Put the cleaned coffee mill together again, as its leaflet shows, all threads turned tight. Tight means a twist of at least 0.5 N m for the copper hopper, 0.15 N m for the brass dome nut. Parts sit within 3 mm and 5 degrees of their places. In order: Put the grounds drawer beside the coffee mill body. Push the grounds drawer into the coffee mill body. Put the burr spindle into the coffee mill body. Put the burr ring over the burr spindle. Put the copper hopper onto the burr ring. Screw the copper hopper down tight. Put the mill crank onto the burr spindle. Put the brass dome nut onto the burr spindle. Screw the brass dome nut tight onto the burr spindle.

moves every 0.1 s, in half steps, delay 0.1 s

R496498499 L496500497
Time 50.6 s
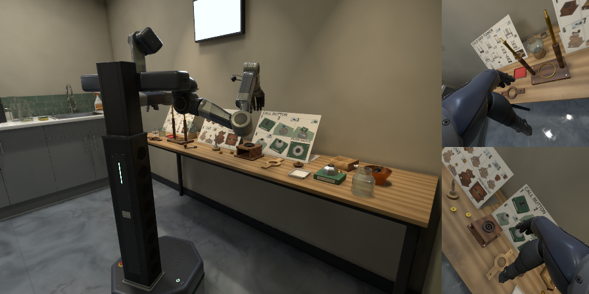C515 R544538579500600500534500594096t515488623i521606624m504606625r487607622l472604602e522544505 L372546693500600500465500406096t515512623i521394624m504394625r487393622l472396602e415519625

R486498508 L494500489
R467498522 L489500473
R444498540 L480500455
R424498557 L475500440
R426498557e520482534 L477500441e506496489
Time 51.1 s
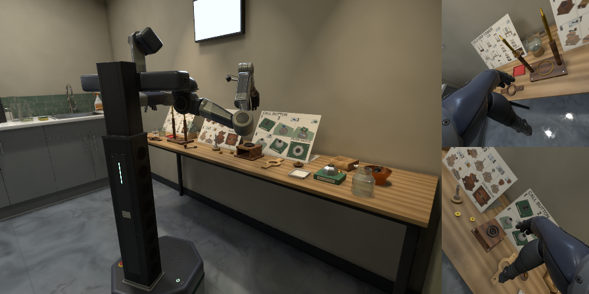C515 R533538588500600500535500594096t515488623i521606624m504606625r487607622l472604602e524543511 L368546684500600500465500406096t515512623i521394624m504394625r487393622l472396602e416520624

R443498542 L482498456
R465498522 L489498473
R486500508 L494500487
R496500501
hold
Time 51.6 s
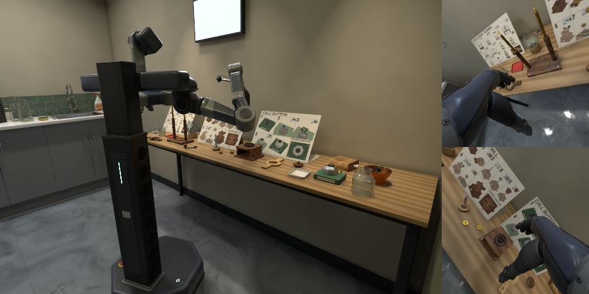C515 R525538594500600500535500594096t515488623i521606624m504606625r487607622l472604602e527540514 L366546678500600500465500406096t515512623i521394624m504394625r487393622l472396602e417519623

hold
hold
L496498499
R494496497 L494498499
hold
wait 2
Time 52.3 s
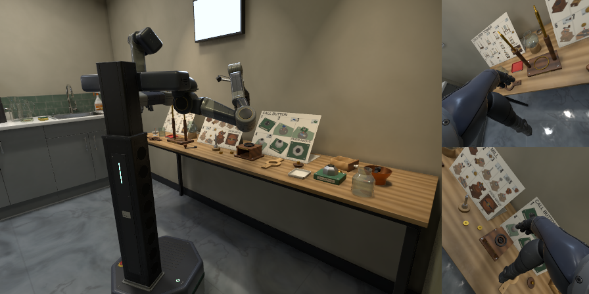C515 R525538594500600500534500594096t515488623i521606624m504606625r487607622l472604602e527540514 L366546678500600500465500406096t515512623i521394624m504394625r487393622l472396602e417519623

B500498498
B502494492
B504489483
B505482475
B506476467
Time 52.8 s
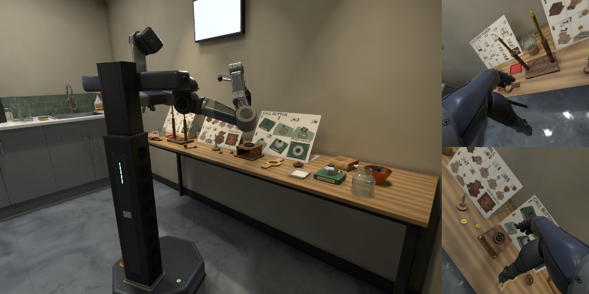C515 R529537590500600500538500593096t515488623i521606624m504606625r487607622l472604602e530540508 L374546679500600500462500407096t515512623i521394624m504394625r487393622l472396602e425519622

B508471459
B509466452
B510461445
B511457439
B511453434
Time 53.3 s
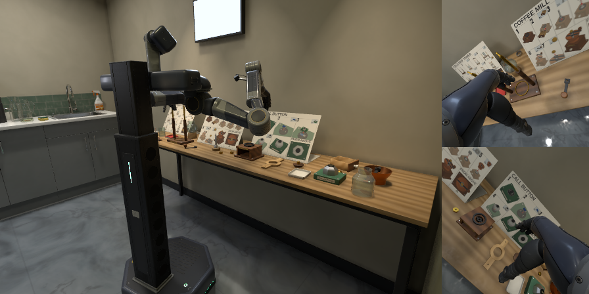C515 R555537564500600500554500584096t515488623i521606624m504606625r487607622l472604602e542540481 L418546679500600500446500416096t515512623i521394624m504394625r487393622l472396602e461519613

B512449429
B513447425
B513445422
B513443420
B513442419
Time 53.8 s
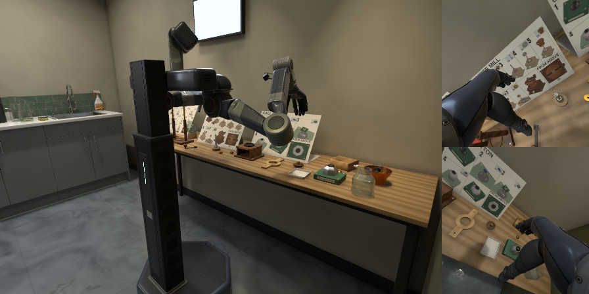C515 R586538514500600500575500566096t515488623i521606624m504606625r487607622l472604602e550540438 L486546663500600500425500434096t515512623i521394624m504394625r487393622l472396602e509519587

B513441418
B513441418
B513443420
B513445422
B513446425
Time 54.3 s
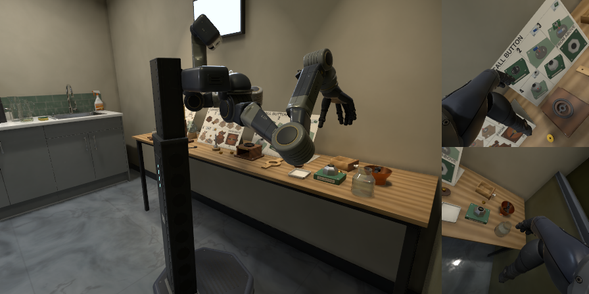C515 R602538451500600500592500540096t515488623i521606624m504606625r487607622l472604602e544540391 L552546624499600500408500460096t515512623i521394624m504394625r487393622l472396602e551519545

B512449428
B511452433
B511456438
B510461444
B509466451
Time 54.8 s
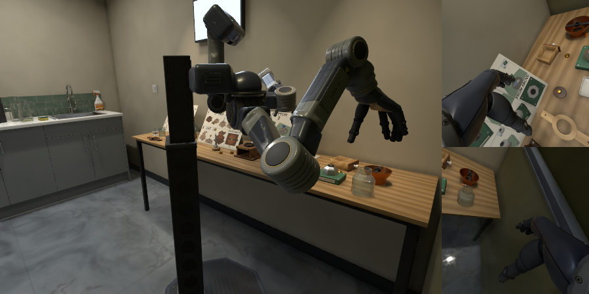C515 R599538398500600500599500515096t515488623i521606624m504606625r487607622l472604602e529540355 L596545578500600500401500485096t515512623i521394624m504394625r487393622l472396602e574519504

R497496506 B508470458
B507475465
B505481473
B504487482
B502493490
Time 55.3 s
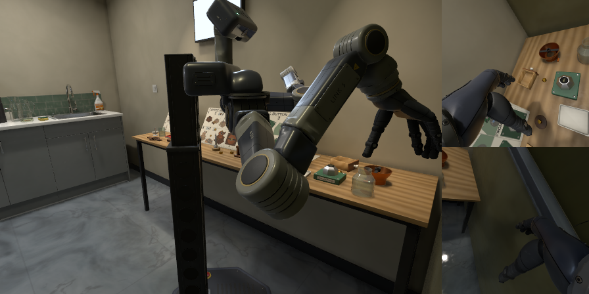C515 R593538370500600500600500502096t515488623i521606624m504606625r487607622l472604602e519540340 L614545549500600500400500499096t515512623i521394624m504394625r487393622l472396602e581519481

hold
hold
hold
hold
hold
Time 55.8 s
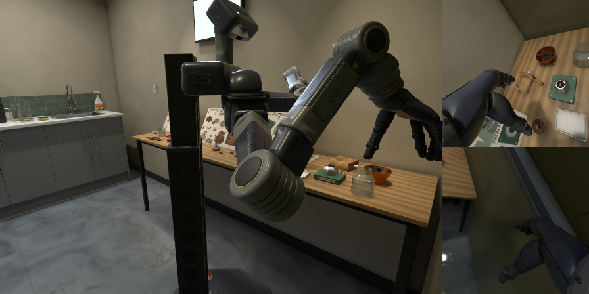C515 R592537369500600500600500501096t515488623i521606624m504606625r487607622l472604602e518540339 L615546548500600500400500500096t515512623i521394624m504394625r487393622l472396602e581519480

hold
R497498504 Li501500500r500507501l500501500
Li502500500m501500500r500533498l502518507
Lm502500500r502561474l505549500
Li502500500r502555453l507563474
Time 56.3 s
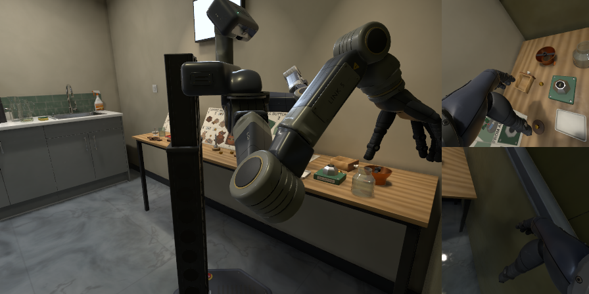C515 R592538369500600500600500501096t515488623i521606624m504606625r487607622l472604602e518540339 L615546547500600500400500500096t515512623i522395624m504394625r487415622l473406607e581519480

Lr504531452l505544455
Lr502506471l503515461
Lr500501488l501501482
Lr500500494l501500493
L505506505500498500500l501500496
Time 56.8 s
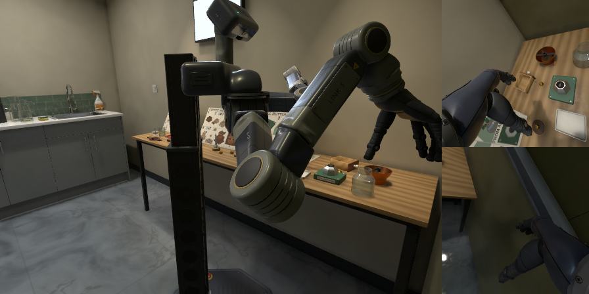C515 R592538369500600500600500501096t515488623i521606624m504606625r487607622l472604602e518540339 L615546547500600500400500500096t515512623i524395624m506394625r490460568l478461563e581519480

L519520506502492500500
L537538507504486501500
L559560509508480500500
L577574511508474500500e485558481
L583582512510470500500e486558489
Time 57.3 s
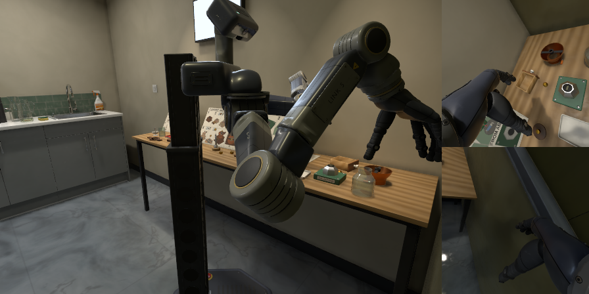C515 R592538369500600500600500501096t515488623i521606624m504606625r487607622l472604602e518540339 L625556549499600504401499487096t515512623i524395624m506394625r490460566l479461560e579529478

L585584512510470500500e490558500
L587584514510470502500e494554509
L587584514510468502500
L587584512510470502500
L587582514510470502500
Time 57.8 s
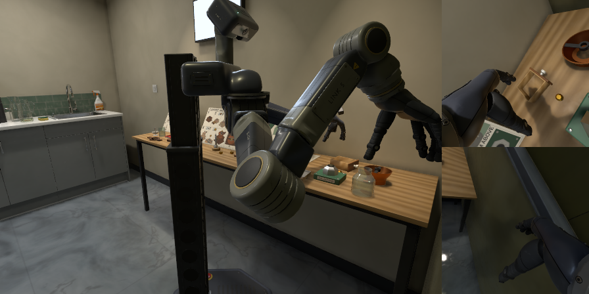C515 R592538369500600500600500501096t515488623i521606624m504606625r487607622l472604602e518540339 L649579552493599511408498460096t515512623i524395624m506394625r490460566l479461560e579543482

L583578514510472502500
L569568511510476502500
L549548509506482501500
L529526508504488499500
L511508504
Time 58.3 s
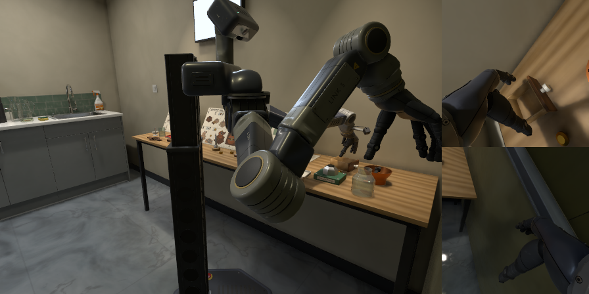C515 R592538369500600500600500501096t515488623i521606624m504606625r487607622l472604602e518540339 L668597555487598516419499441096t515512623i524395624m506394625r490460566l479461560e583548496

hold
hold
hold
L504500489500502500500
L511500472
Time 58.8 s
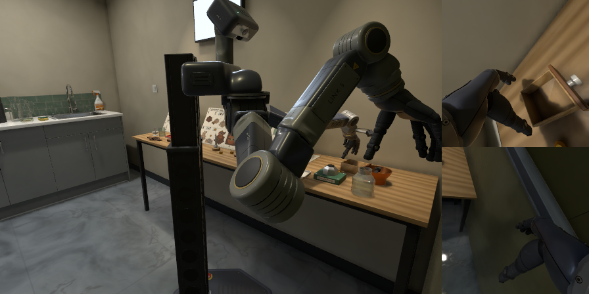C515 R592538369500600500600500501096t515488623i521606624m504606625r487607622l472604602e518540339 L669597554488598517420500440096t515512623i524395624m506394625r490460566l479461560e583548496

L521498451500504500500e503488496
L525498442500504500500e505484497
L522498449498504500500
L514500468
L507498487500502500500
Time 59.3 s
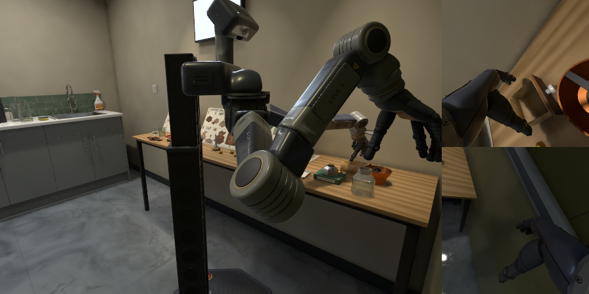C515 R592538369500600500600500501096t515488623i521606624m504606625r487607622l472604602e518540339 L675597541488598517418500443096t515512623i524395624m506394625r490460566l479461560e584545496

hold
hold
hold
hold
L498520500
L498540498
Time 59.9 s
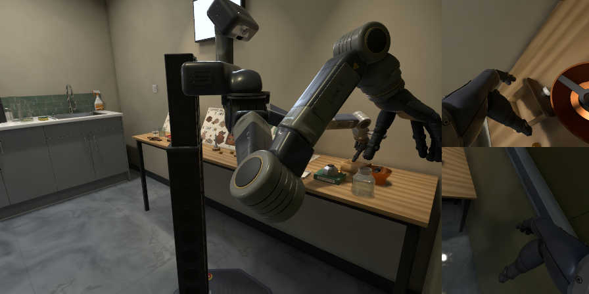C515 R592538369500600500600500501096t515488623i521606624m504606625r487607622l472604602e518540339 L675597540488598517418500443096t515512623i524395624m506394625r490460566l479461560e584546496

L498546500
L498540502
L498522502
hold
hold
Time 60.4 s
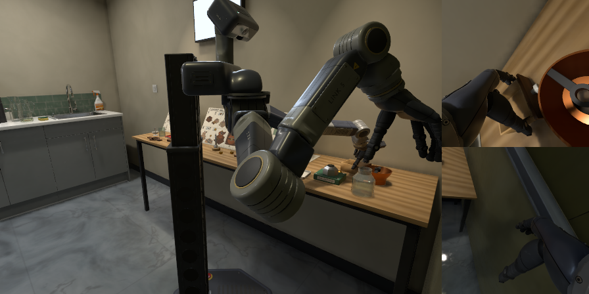C515 R592538369500600500600500501096t515488623i521606624m504606625r487607622l472604602e518540339 L676607540488598517418500443096t515512623i524395624m506394625r490460566l479461560e583549499

L496500501t500496501i500507501m500504500
Lt500488501i500514501m500512500
Lt500489501i500509501m500512500
L498498502t500496500i500502500m500505500
Lt500489502i499505501m500501500r500500499l500500498
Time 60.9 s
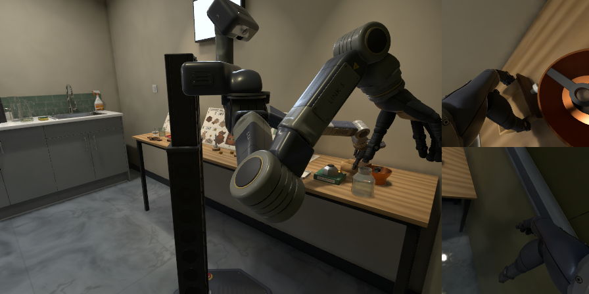C515 R592538369500600500600500501096t515488623i521606624m504606625r487607622l472604602e518540339 L675607540488598517418500443087t515505624i524403625m506403625r490460566l479461560e583549499

Lt500477503i499512502m500507501r500500497l500500497
L498496502t501466502i499517502m500513500l501500497
L498486502i499518502m500514500r500500497l501499497
L498472502t502468499i499521501m500516499r500500497
L498456502l500500498
L498446502r500500497l500500498
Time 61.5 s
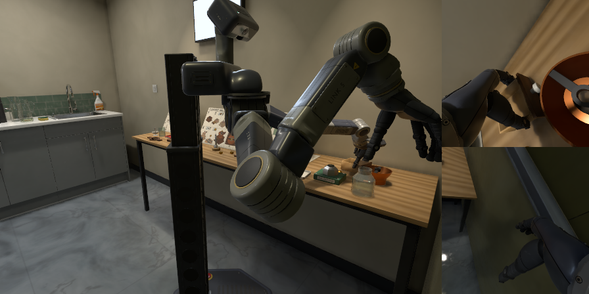C515 R592538369500600500600500501096t515488623i521606624m504606625r487607622l472604602e518540339 L675603540488598517418500443084t515502625i524403625m506403626r490460561l479460556e583548497

L496452501
L496468501i498519501r500499497l500499498
L498482502
Ll500499498
hold
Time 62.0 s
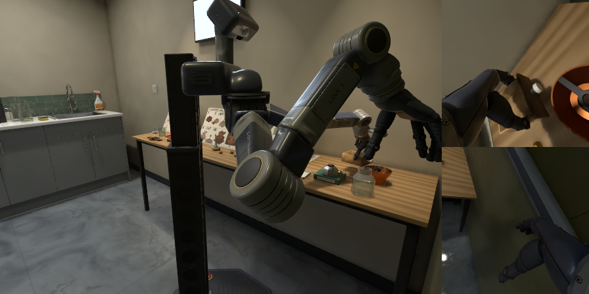C515 R592538369500600500600500501096t515488623i521606624m504606625r487607622l472604602e518540339 L675594540488598517418500443083t515502625i524404625m506404626r490459558l478459553e584545495

Lr500499499l500499498
L496496499e501492496
L488484490500506498500
L478468477500516498500r499499499
L463446460500526500500
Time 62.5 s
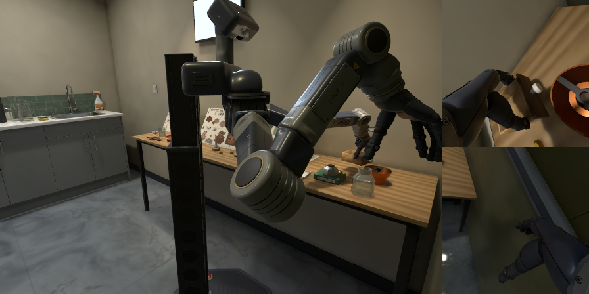C515 R592538369500600500600500501096t515488623i521606624m504606625r487607622l472604602e518540339 L673591537490598518415501448083t515502625i524404625m506404626r490458556l478458551e582544489

L452430444500536500500
L442424432500542500500
L436426427500548502500e456470422
L434434420500552502500e453468428
L430446416498554502500e447474435
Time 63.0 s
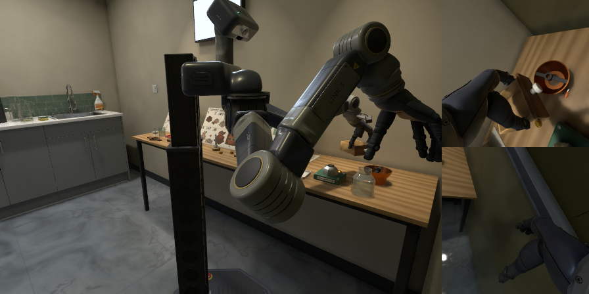C515 R592538369500600500600500501096t515488623i521606624m504606625r487607622l472604602e518540339 L659572518498598521401501486083t515502625i524404625m506404626r490458556l478458551e570539467

L425460411498556502500e446480443
L424470408500560502500
L422482408500562502500
L422490406498562502500
L422500406498560502500e443500467
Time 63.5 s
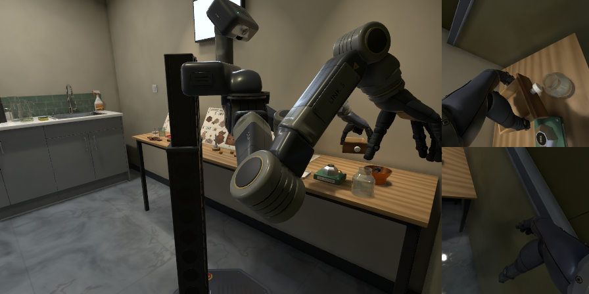C515 R592538369500600500600500501096t515488623i521606624m504606625r487607622l472604602e518540339 L639566493509598518409501541083t515502625i524404625m506404626r490458556l478458551e553537454

L422506406500560502500e442502471
L422512406500562502500e444504475
L422520408500562502500e443510479
L424528408497560504500e448518486
L425534411497558504500e449520490
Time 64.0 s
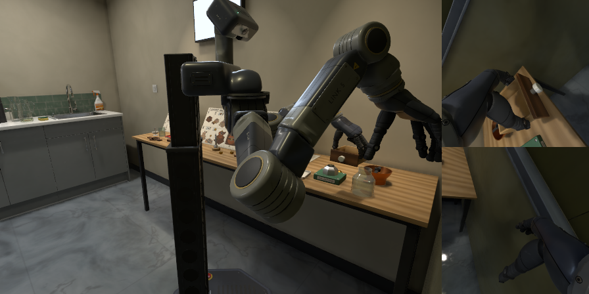C515 R592538369500600500600500501096t515488623i521606624m504606625r487607622l472604602e518540339 L618570467517598511445501584083t515502625i524404625m506404626r490458556l478458551e537540447

L430538418500554502500e449520492
L439538425500548502500e454520495
L453532446500536502500e469516500
L469520468500524502500
L485510485
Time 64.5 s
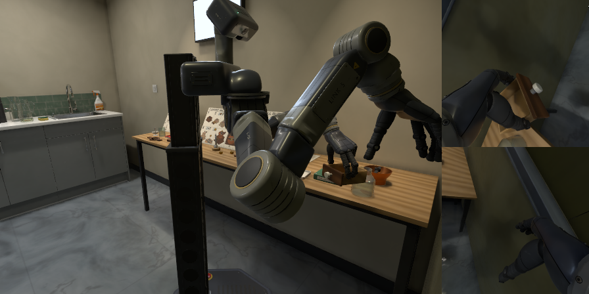C515 R592538369500600500600500501096t515488623i521606624m504606625r487607622l472604602e518540339 L604579449519598504481500598083t515502625i524404625m506404626r490458556l478458551e526545446

hold
L498498502498500500500
hold
hold
L500498502
B498505505
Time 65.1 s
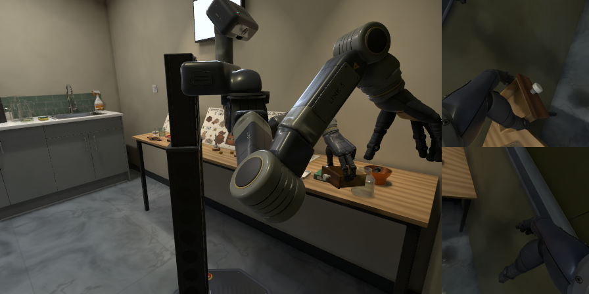C515 R592538369500600500600500501096t515488623i521606624m504606625r487607622l472604602e518540339 L604579449519598503483501598083t515502625i524404625m506404626r490458556l478458551e526545446

B494512514
B489521524
B484529534
B480537543
B476543551
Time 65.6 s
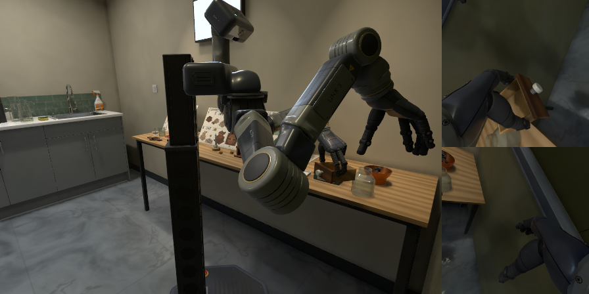C515 R594538387500600500600500509096t515488623i521606624m504606625r487607622l472604602e524539354 L599579468519598505474500597083t515502625i524404625m506404626r490458556l478458551e520545462

B472548557
B470552562
B468556566
B466558569
B465559571
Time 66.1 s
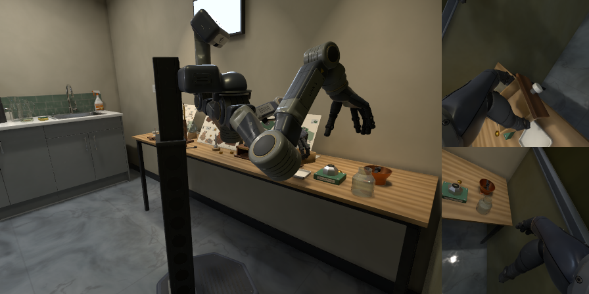C515 R591538439500600500595500532096t515488623i521606624m504606625r487607622l472604602e531540392 L578579519517598509453500588083t515502625i524404625m506404626r490458556l478458551e501545495

B466558570
B467557568
B469554564
B472550559
B475544553
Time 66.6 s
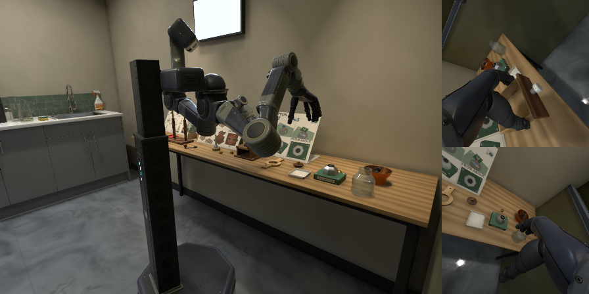C515 R574537494500600500584500555096t515488623i521606624m504606625r487607622l472604602e528540432 L541579568514598512432501573083t515502625i524404625m506404626r490458556l478458551e474545525

B478538546
B482532538
Lt503468500m499515499r500499500 B487524528
B492516518
B497507508
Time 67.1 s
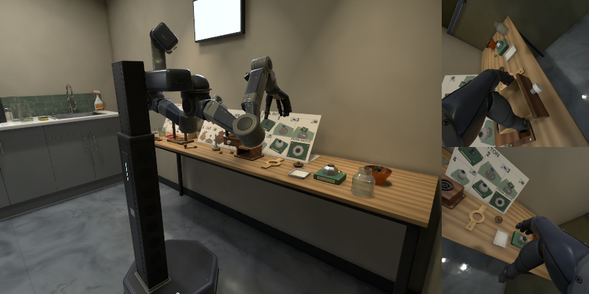C515 R558537522500600499575500567096t515488623i521606624m504606625r487607622l472604602e523540452 L514579590513598514422501563083t516502625i524404625m506404625r490457556l478458551e457545537

hold
hold
hold
hold
Lt500468500i500520501
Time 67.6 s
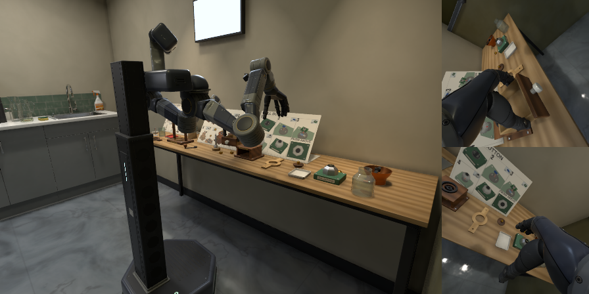C515 R558538523500600500574500567096t515488623i521606624m504606625r487607622l472604602e523540452 L514579591512598515422500562083t516502625i523404625m505404625r490457556l478458551e457545537

hold
hold
hold
hold
L502508490500502500500
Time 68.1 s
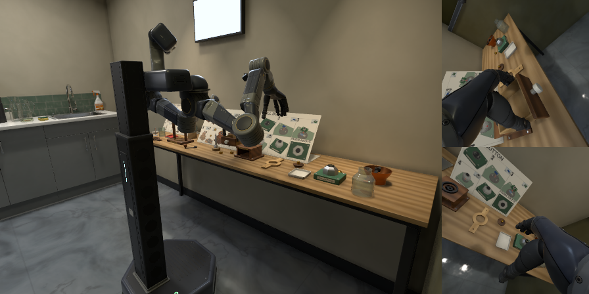C515 R558538524500600500574500567096t515488623i521606624m504606625r487607622l472604602e523540452 L514579591512598515421501562084t515503625i524404626m506404625r490457556l478458551e457545537

L505524483
L505546485500502500500
L501562492e484528497
L500574498e486530501
L500574502e487530506
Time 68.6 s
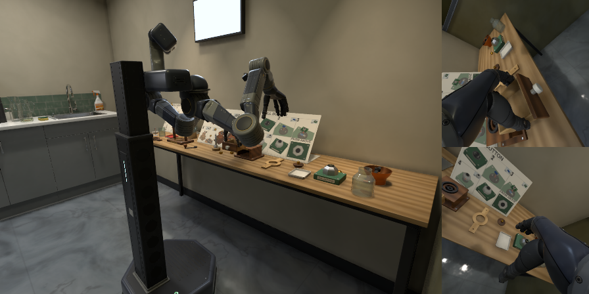C515 R558538524500600500574500567096t515488623i521606624m504606625r487607622l472604602e523540452 L515591588512598514422500563084t515503625i524404626m506404625r490457556l478458551e453551536

L501556506e492524509
L503534507e498514510
L503516505
hold
hold
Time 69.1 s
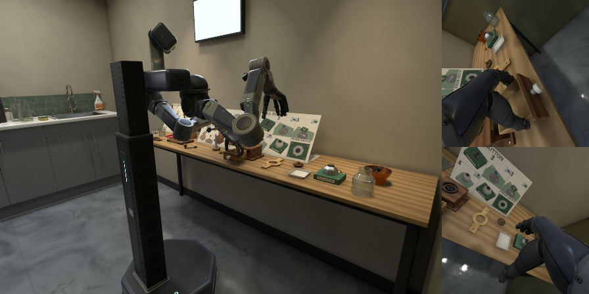C515 R558538524500600500574500567096t515488623i521606624m504606625r487607622l472604602e523540452 L517602590512598514422500563084t515503625i524404626m506404625r490457556l478458551e452555538

hold
hold
hold
L498496500
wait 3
L507502505
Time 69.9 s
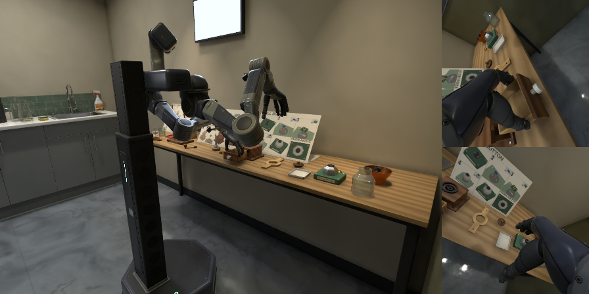C515 R558538524500600500574500567096t515488623i521606624m504606625r487607622l472604602e523540452 L517602590512598514422500563084t515503625i524404626m506404625r490457556l478458551e452555538

L516504511498498500500
L514506511
L507504505
L503502507
L507500507
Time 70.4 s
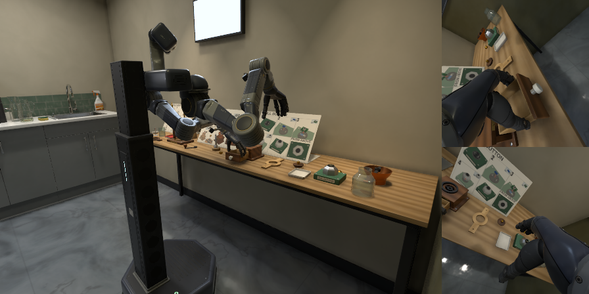C515 R558538524500600500574500567096t515488623i521606624m504606625r487607622l472604602e523540452 L520603592512598514422501562084t515503625i524404626m506404625r490457556l478458551e455555541

L509498504
L509498498
L508498501500502500500
L508498512500504500500
L512498523500508500500i498519501m500513500e525492527
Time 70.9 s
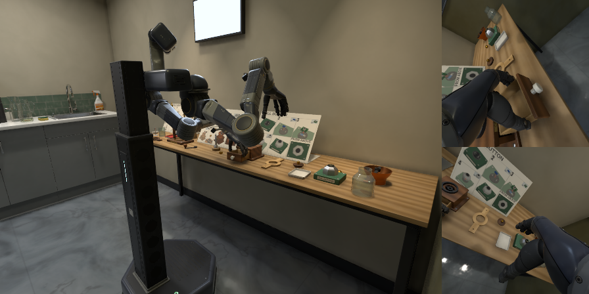C515 R558537524500600500574500567096t515488623i521606624m504606625r487607622l472604602e523540452 L523604593512598514422501563084t516503625i524405626m505405625r490457556l478458551e457555543

L514498531500510500500
L516498534500510498500
L516500532501508496500
L514502523
L509500516502502498500
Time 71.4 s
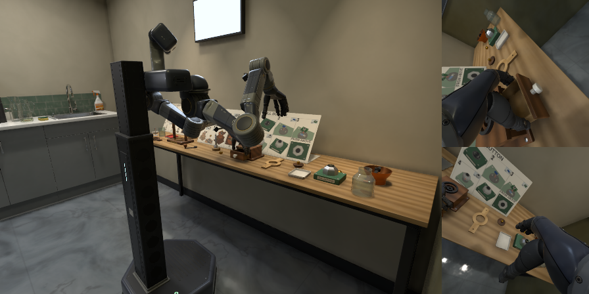C515 R558538524500600500574500567096t515488623i521606624m504606625r487607622l472604602e523540452 L528604601514598513427501569084t515503625i523405626m505404626r490457556l478458551e463554552

hold
hold
hold
L498500502t500484501i500510501m500507500
Lt500501500i500501500m500501500
Lt500502500i500498500m500499500
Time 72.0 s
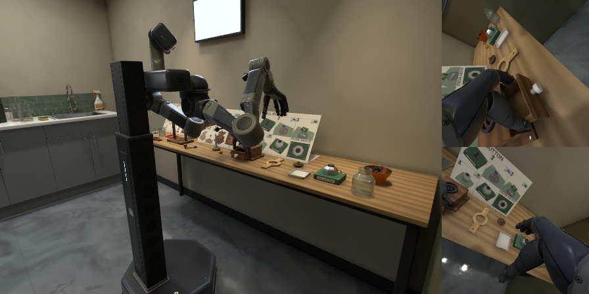C515 R558538524500600500574500567096t515488623i521606624m504606625r487607622l472604602e523540452 L529604602514598514428501569085t515504624i524404625m506404626r490457556l478458551e463554553

Lt500502500i500497500m500497500
Lt500502500i500496500m500496500
Lt500506499i500495500m500492500r500501502l500501501
Li500494499m500493500r500500504l501503503
Lr500501504l501502505
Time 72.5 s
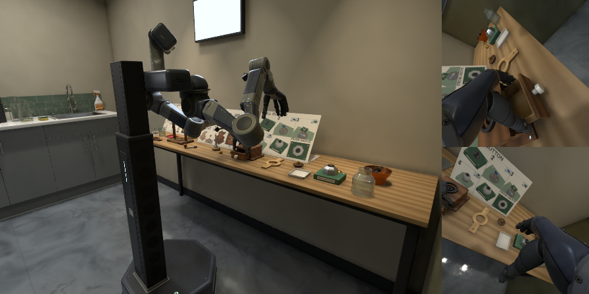C515 R558538524500600500574500567096t515488623i521606624m504606625r487607622l472604602e523540452 L529604602514598514428501569096t515511623i524396625m506396626r490458558l478460552e463554553

Li500498499m501498499r500503504
Lr500502504l500500502
L496488499i500496499r500501504l500499503
L492470499r500499503
L478464496502500498500r500500502e497486481
